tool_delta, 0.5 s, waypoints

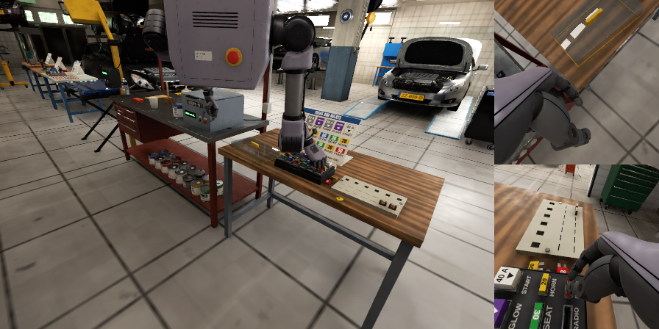R 401 546 1074, 28 93 22, 50 6 -87, 0, tips 16 38 124, 21 55 124, 5 43 75, -11 40 66, -27 38 60. L -235 414 1438, -41 82 -40, -72 -56 -40, 24, tips 15 -20 124, 23 -73 125, 5 -44 74, -11 -40 66, -27 -38 59. Base. Camera 631, 2 46 89, 100 -4 0

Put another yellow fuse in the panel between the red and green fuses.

R496501509500500500502t499496500i500504502m500500499r500500500l500500500 L500501501500500500501t500500500i500499500m500499501r500500500l500500500 B500500500
